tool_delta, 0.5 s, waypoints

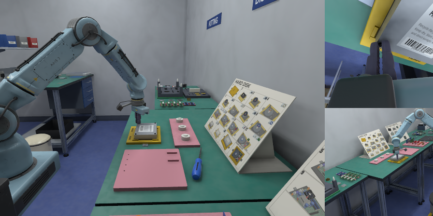R -127 347 931, -1 100 0, 64 1 -77, 5. Base. Camera 1219, 0 29 96, 100 0 0

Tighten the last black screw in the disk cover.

R502502502500500631495
